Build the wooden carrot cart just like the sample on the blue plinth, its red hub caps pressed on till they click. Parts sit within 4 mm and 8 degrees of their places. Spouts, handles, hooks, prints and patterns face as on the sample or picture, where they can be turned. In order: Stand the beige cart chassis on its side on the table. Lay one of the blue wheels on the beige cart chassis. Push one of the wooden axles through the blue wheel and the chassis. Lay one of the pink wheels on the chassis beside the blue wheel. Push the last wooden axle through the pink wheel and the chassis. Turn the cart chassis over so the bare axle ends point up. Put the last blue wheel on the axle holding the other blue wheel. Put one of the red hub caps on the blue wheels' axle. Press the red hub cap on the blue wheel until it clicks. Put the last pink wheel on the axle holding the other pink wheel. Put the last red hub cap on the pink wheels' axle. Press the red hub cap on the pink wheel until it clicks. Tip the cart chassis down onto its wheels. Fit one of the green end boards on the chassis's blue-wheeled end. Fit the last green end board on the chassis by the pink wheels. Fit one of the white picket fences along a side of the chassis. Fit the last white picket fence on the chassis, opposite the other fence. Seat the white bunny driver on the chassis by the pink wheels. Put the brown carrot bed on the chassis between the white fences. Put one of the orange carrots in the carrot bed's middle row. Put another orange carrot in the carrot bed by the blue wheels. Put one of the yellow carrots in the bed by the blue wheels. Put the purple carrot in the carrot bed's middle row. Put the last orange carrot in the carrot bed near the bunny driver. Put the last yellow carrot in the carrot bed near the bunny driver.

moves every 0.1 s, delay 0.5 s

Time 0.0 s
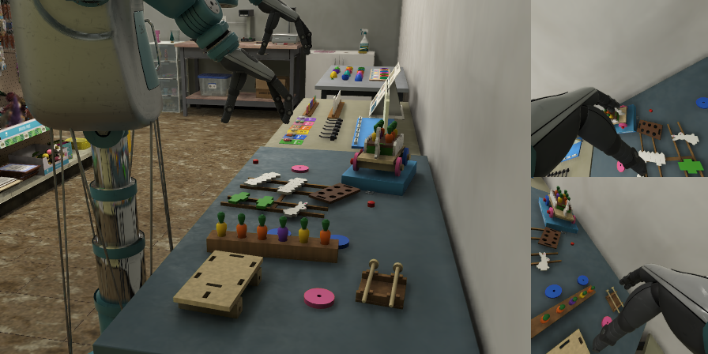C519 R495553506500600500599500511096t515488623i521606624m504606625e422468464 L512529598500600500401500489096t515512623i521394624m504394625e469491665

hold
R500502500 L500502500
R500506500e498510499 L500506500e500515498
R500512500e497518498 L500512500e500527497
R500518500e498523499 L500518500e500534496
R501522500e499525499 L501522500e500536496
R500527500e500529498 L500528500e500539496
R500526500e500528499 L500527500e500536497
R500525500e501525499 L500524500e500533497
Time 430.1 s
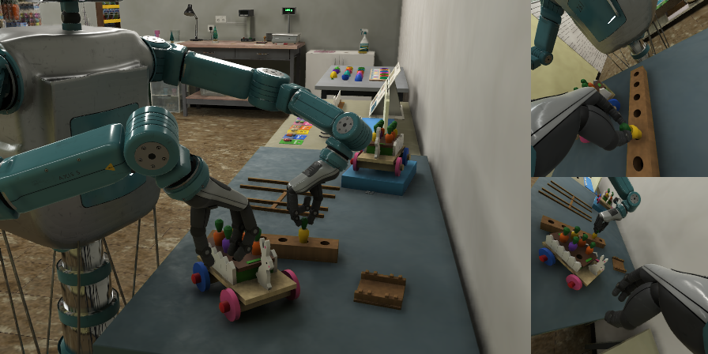C519 R484588426500600500581500558029t515525624i524569625m506569625e398558410 L521614519500600500593500537005t515468624i516442625m506456567e502551578

L503452487500495500500
L504449484501495500500e501474490
L504449483501494500500e501473486
L504448483500494500500e500472485
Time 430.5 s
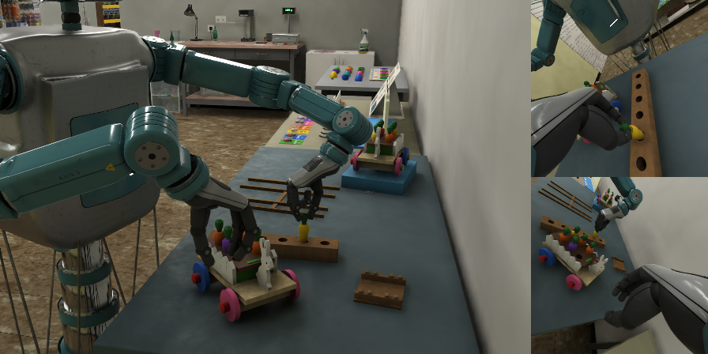C519 R484588426500600500581500558029t515525624i524569625m506569625e398558410 L522608519500600500593500537005t515469624i516442625m507456564e503547579

L504448484500494500500
L502450482500492500500
L497453476500489500500
L488464469500485500500
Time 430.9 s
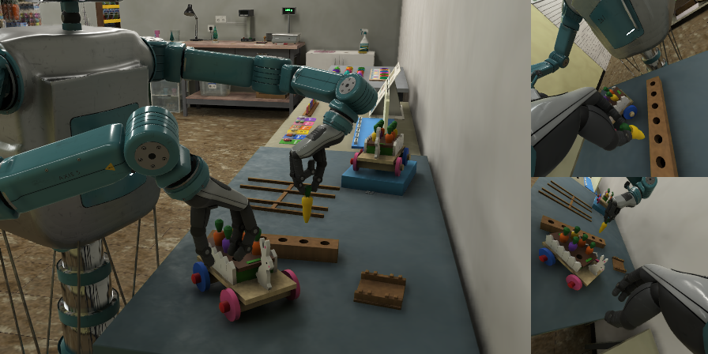C519 R484588426500600500581500558029t515525624i524569625m506569625e398558410 L523590515500600500590500543005t515468624i516442625m507456563e504540577

L479479462500480499500e498487497
L472491458500476499500e499491503
L468497457500474500500
L466501456499473500500
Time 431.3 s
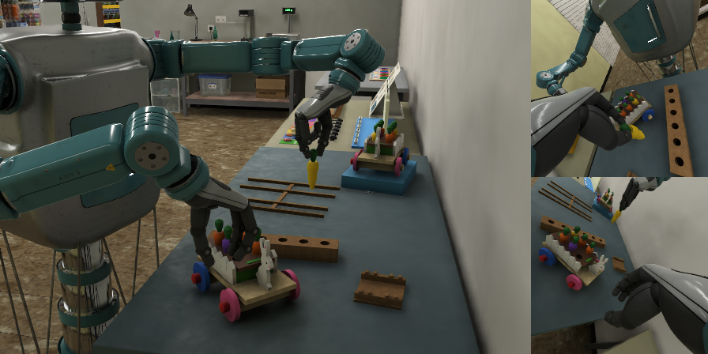C519 R484588426500600500581500558029t515525624i524569625m506569625e398558410 L524566506500600500585500553005t515468624i516442625m507456563e503527568

L466502456499473499500
L466507460499475499500e496490489
L466517467499478500500e496492489
L469530479499484500500e498498493
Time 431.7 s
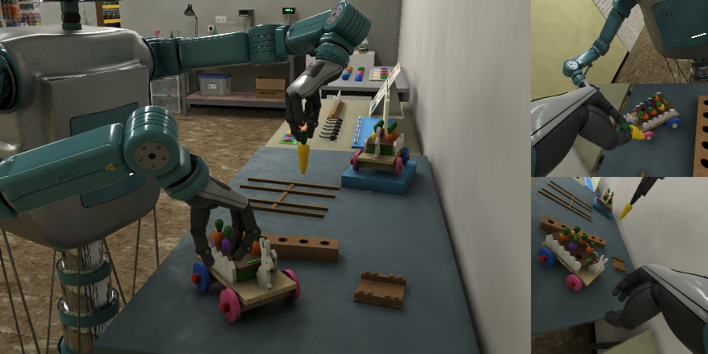C519 R484588426500600500581500558029t515525624i524569625m506569625e398557410 L515558490501600501565498576005t515468624i516442625m507456563e502522567

L475542495e502508501
L479550506499498500500
L481552510
L485546509
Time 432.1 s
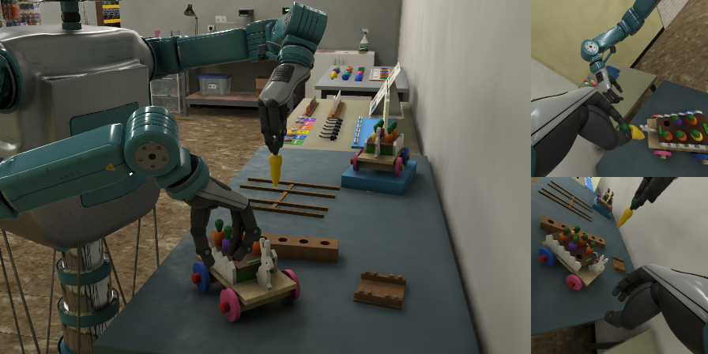C519 R484588426500600500581500558029t515525624i524569625m506569625e398558410 L501560472501600502533498594005t515468624i516442625m507456563e500519563

L489536506
L495525503e501509501
L498514501
L500506500
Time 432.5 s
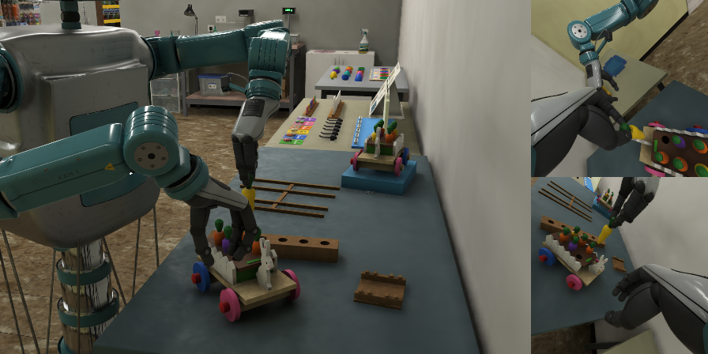C519 R484588426500600500581500558029t515525624i524569625m506569625e398557410 L491577470501600501522498597005t515468624i516442625m507456563e502525564

hold
hold
hold
hold
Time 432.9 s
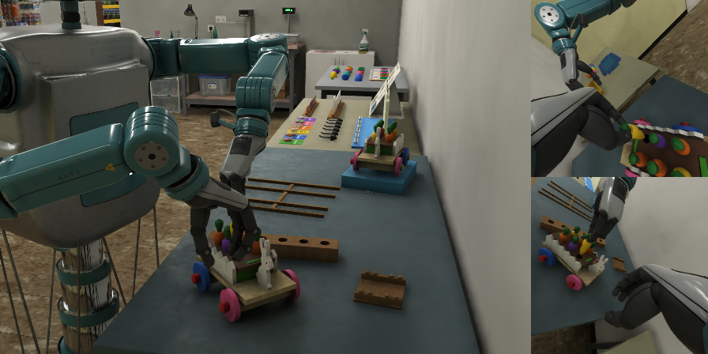C519 R484588426500600500581500558029t515525624i524569625m506569625e398558410 L487591473501600501523499597005t515468624i516442625m507456563e502529565

hold
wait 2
L501502500
L501504500
L501506500
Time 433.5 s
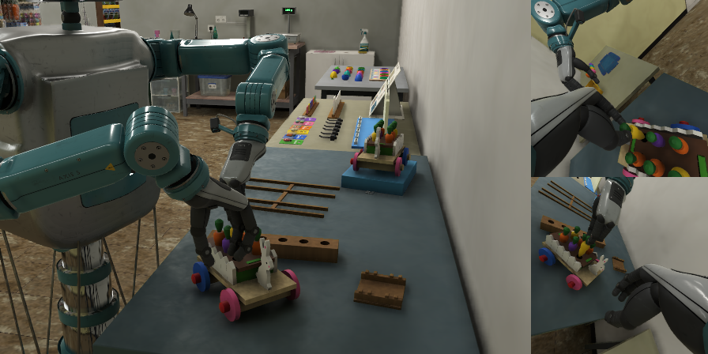C519 R484588426500600500581500558029t515525624i524569625m506569625e398558410 L487592473501600501523499597005t515468624i516442625m507456563e502529565

L500507500
L500510500
L500513500
L500514500
L500514500
L500511500
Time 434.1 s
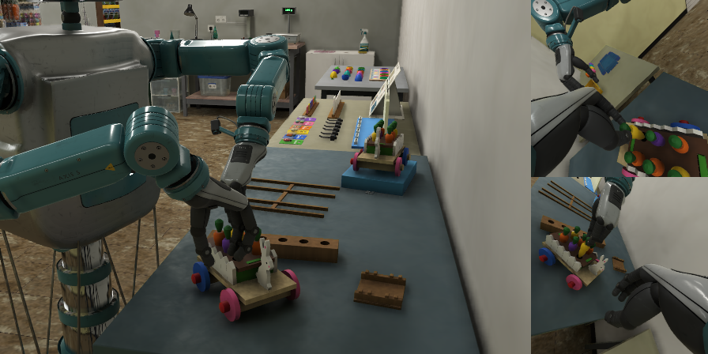C519 R484588426500600500581500558029t515525624i524569625m506569625e398558410 L487593473501600501523499597005t515468624i516442625m507456563e502530565

L500506500
L500502499
hold
hold
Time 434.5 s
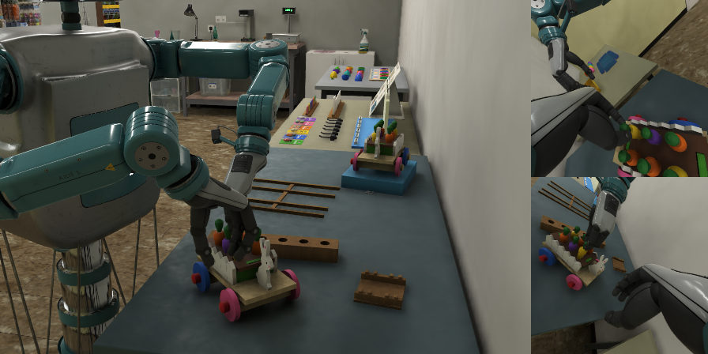C519 R484588426500600500581500558029t515525624i524569625m506569625e398558410 L487599473501600501523499597005t515468624i516442625m507456563e502534564

hold
hold
hold
hold
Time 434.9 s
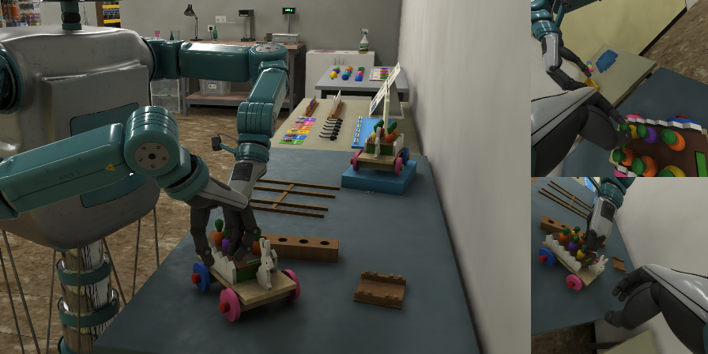C519 R484588426500600500581500558029t515525624i524569625m506569625e398558410 L487602472501600501523499597005t515468624i516442625m507456563e502535564

Lt501495499i501504499m500499500
Lt500501500i500501500m500500499
Li500499500m500501500
Lt500502500i500499500m500501500
Lt500502500i500498500
Lt500502500i499497500
Lt500503500i499496500m500500501
Lt500502500i499495500m500500504
Li500496500
Li500497500m500500507
hold
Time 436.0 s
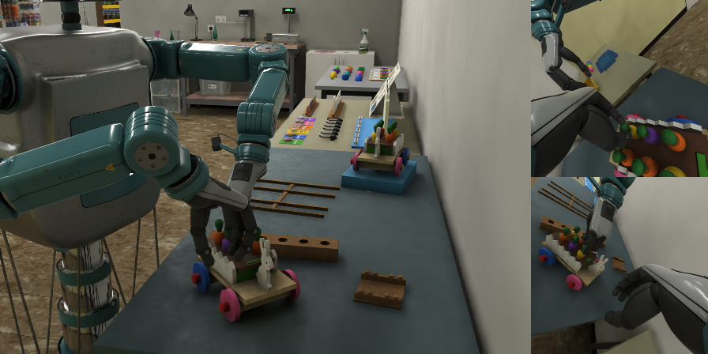C519 R484588426500600500581500558029t515525624i524569625m506569625e398558410 L487602472501600501523499597008t515471624i516439625m507457563e502535564

Lm500500503
L500497500m500500502
L500492500m499500502
L500484500e500489500
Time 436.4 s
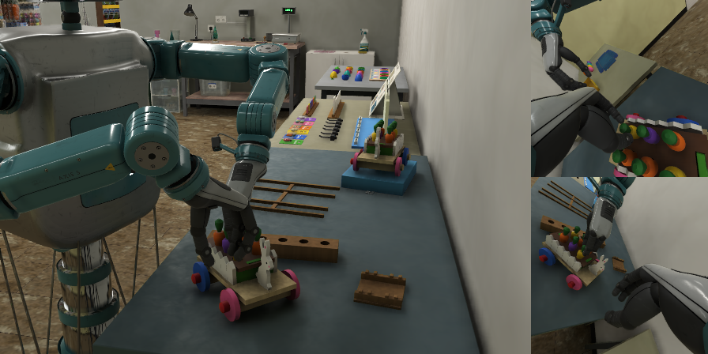C519 R484588426500600500581500558029t515525624i524569625m506569625e398558410 L487602472501600501523499597013t515473624i515434625m507457566e502535564

L500477500m500500502e500483501
L496470502t500506500i500494500m500499502e501483505
L490464506t500512500i500488500e501480507
L485461509t500516500i500485500e500474509
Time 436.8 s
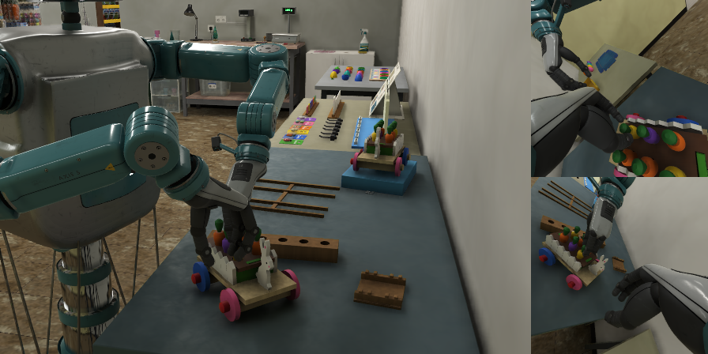C519 R484588426500600500581500558029t515525624i524569625m506569625e398558410 L487601472501600501523499597014t515474624i515432625m507457571e502535564

L482459510
L484466509
L489478506
L494489503
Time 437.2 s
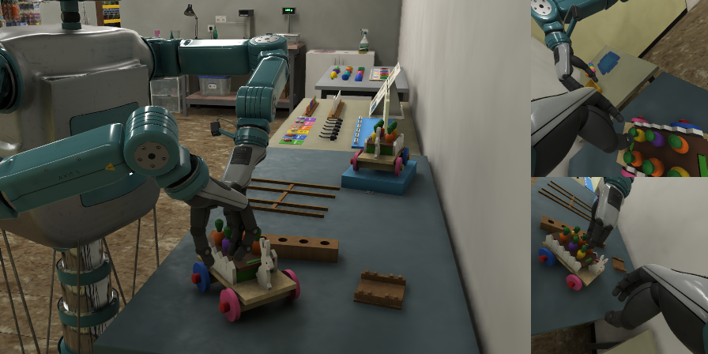C519 R484588426500600500581500558029t515525624i524569625m506569625e398558410 L486592473501600501523499597016t515475624i515431625m506457574e502529565

hold
L500499500
hold
hold
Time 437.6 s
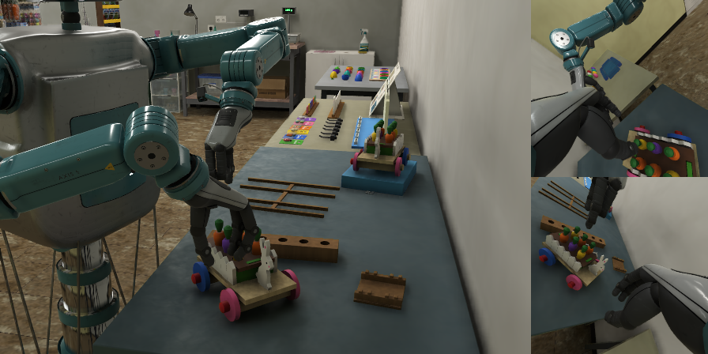C519 R484588426500600500581500558029t515525624i524569625m506569625e398558410 L479575477502600501523499597039t515490624i515416625m506456574e502518569

hold
hold
hold
hold
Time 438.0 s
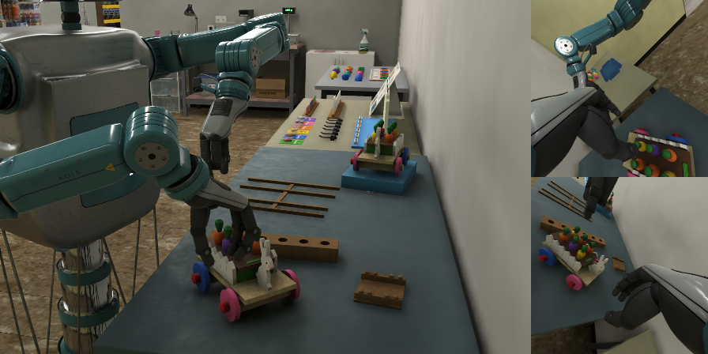C519 R484588426500600500581500558029t515525624i524569625m506569625e398558410 L478573477501600501523499597040t515491624i515416625m506456574e502518569

hold
hold
hold
hold
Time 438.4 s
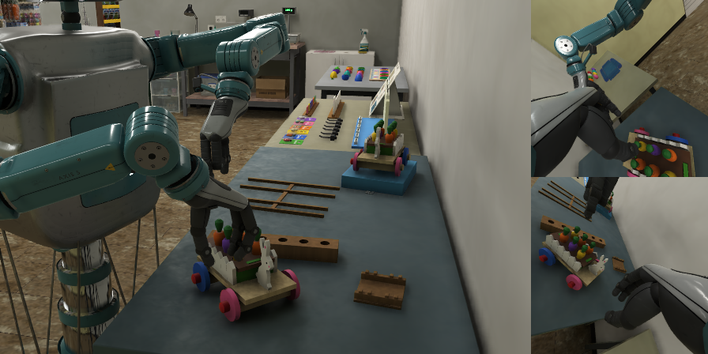C519 R484588426500600500581500558029t515525624i524569625m506569625e398558410 L478573477501600501523499597040t515491624i515416625m506456574e502518569

hold
hold
hold
hold
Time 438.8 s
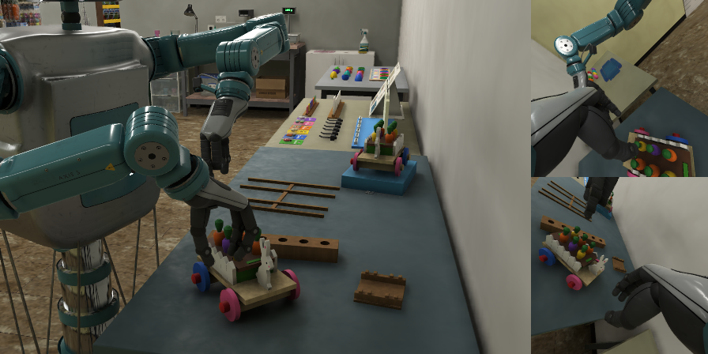C519 R484588426500600500581500558029t515525624i524569625m506569625e398558410 L478573477501600501523499597040t515491624i515416625m506456574e502518569

done
